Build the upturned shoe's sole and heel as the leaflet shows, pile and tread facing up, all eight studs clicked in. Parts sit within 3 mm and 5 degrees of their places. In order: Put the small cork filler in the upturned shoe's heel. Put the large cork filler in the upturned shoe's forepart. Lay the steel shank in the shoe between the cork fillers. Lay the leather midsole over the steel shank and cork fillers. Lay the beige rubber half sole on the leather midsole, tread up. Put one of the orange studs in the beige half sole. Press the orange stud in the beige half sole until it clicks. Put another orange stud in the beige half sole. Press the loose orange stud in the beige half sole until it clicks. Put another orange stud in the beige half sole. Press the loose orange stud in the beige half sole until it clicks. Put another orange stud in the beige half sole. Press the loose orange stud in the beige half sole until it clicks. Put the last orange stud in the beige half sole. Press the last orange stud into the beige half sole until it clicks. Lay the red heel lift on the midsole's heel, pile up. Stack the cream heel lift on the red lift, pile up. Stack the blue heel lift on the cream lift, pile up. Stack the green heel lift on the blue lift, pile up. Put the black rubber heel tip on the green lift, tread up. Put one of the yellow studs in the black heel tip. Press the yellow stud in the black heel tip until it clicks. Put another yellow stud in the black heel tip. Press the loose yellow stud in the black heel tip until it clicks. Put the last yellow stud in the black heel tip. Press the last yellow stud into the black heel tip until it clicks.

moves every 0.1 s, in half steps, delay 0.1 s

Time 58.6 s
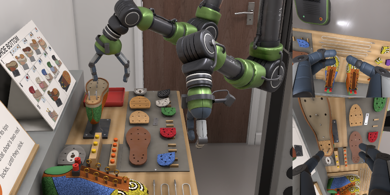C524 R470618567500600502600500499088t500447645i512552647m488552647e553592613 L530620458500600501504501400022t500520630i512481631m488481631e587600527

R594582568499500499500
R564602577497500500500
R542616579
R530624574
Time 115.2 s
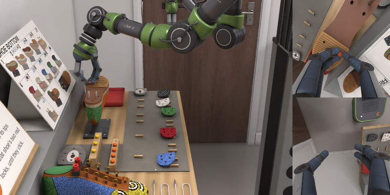C524 R528612702500600500497500400065t500459646i512540646m488540646e584600636 L443630591503600502413504450003t500510646i512489646m488491647e532578555

Lt500503500i500497500m500497500
Lt500504500i500496500m500496500
Lt500504500i500495500m500495500
L501498499t500504500m500496500
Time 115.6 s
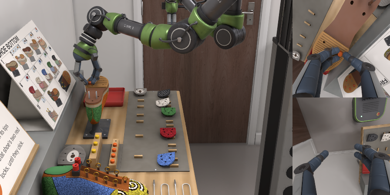C524 R528612702500600500497500400065t500459646i512540646m488540646e584600636 L444630591503600502413504450008t500513645i512487646m488489647e532578555

Lt500504500i500501500
Li500502500m500499500
L501494499i500502500
L504486499
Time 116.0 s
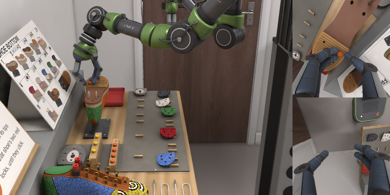C524 R528612702500600500497500400065t500459646i512540646m488540646e584600636 L443630591503600502413504450015t500517645i512485646m488485647e532578555

L508476503t500499500i500499500
L518474507t500499500
L528480515
L531490515
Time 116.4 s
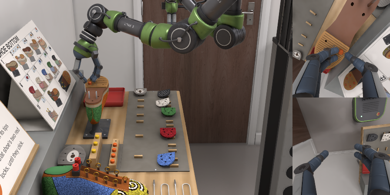C524 R528612702500600500497500400065t500459646i512540646m488540646e584600636 L444628592503600502413504450015t500517645i512485646m488485647e532578556

L522500509
L513508504
L506516500
L503520497
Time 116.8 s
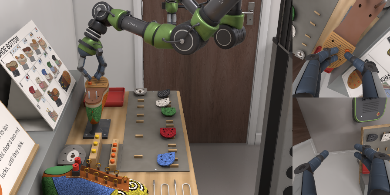C524 R528612702500600500497500400065t500459646i512540646m488540646e584600636 L448627594503600502413504450015t500517645i512485646m488485647e535580556

L503522497
L504524499
L504522499t500503502
L504512499
